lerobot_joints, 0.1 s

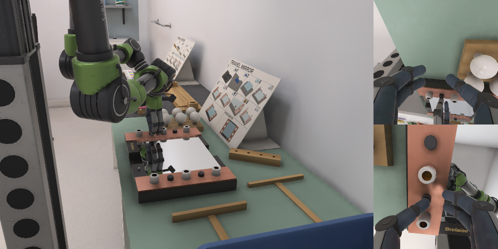R joints -56 -1 95 30 -66 129, 271 162 66, -1 1 -100, 20 -98 -1, 20, tips 0 -18 144, 12 19 146, -12 19 147. L joints 58 -16 112 41 -98 129, 263 358 99, -15 -40 -91, 98 -14 -10, 33, tips 0 25 145, 12 -24 147, -12 -24 146. Torso joints 717. Base. Camera 90 -870 505, 27 89 -37, 96 -28 3
{"right_j1.pos": -56.5, "right_j2.pos": -1.3, "right_j3.pos": 95.1, "right_j4.pos": 30.5, "right_j5.pos": -65.8, "right_j6.pos": 129.5, "right_grip.pos": 16, "right_thumb_x.pos": 0.0, "right_thumb_y.pos": -18.4, "right_thumb_z.pos": 144.3, "right_index_x.pos": 11.5, "right_index_y.pos": 18.9, "right_index_z.pos": 146.5, "right_middle_x.pos": -11.5, "right_middle_y.pos": 18.8, "right_middle_z.pos": 146.6, "left_j1.pos": 58.0, "left_j2.pos": -16.0, "left_j3.pos": 112.3, "left_j4.pos": 40.8, "left_j5.pos": -98.2, "left_j6.pos": 129.4, "left_grip.pos": 26, "left_thumb_x.pos": 0.0, "left_thumb_y.pos": 25.3, "left_thumb_z.pos": 145.1, "left_index_x.pos": 11.5, "left_index_y.pos": -24.4, "left_index_z.pos": 146.8, "left_middle_x.pos": -11.5, "left_middle_y.pos": -24.2, "left_middle_z.pos": 146.3, "t1.pos": 717.2, "forward.pos": 0.0, "left.pos": 0.0, "turn_left.pos": 0.0}

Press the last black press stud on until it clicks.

{"right_j1.pos": -56.6, "right_j2.pos": -1.3, "right_j3.pos": 97.5, "right_j4.pos": 29.3, "right_j5.pos": -68.3, "right_j6.pos": 131.4, "right_grip.pos": 20, "right_thumb_x.pos": 0.0, "right_thumb_y.pos": -24.0, "right_thumb_z.pos": 146.9, "right_index_x.pos": 11.5, "right_index_y.pos": 18.4, "right_index_z.pos": 145.9, "right_middle_x.pos": -11.5, "right_middle_y.pos": 18.3, "right_middle_z.pos": 146.7, "left_j1.pos": 58.0, "left_j2.pos": -16.0, "left_j3.pos": 112.4, "left_j4.pos": 40.8, "left_j5.pos": -98.3, "left_j6.pos": 129.5, "left_grip.pos": 26, "left_thumb_x.pos": 0.0, "left_thumb_y.pos": 25.4, "left_thumb_z.pos": 145.0, "left_index_x.pos": 11.5, "left_index_y.pos": -25.0, "left_index_z.pos": 146.7, "left_middle_x.pos": -11.5, "left_middle_y.pos": -24.3, "left_middle_z.pos": 146.3, "t1.pos": 716.8, "forward.pos": 0.1, "left.pos": 0.0, "turn_left.pos": 0.0}
